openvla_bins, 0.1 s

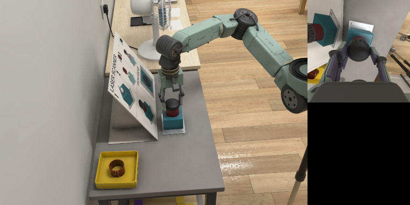R 70 0 1286, 8 76 65, 98 -19 11, 55. Base. Camera 954, -7 -76 -65

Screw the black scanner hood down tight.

128 128 128 131 159 155 100 128 128 128
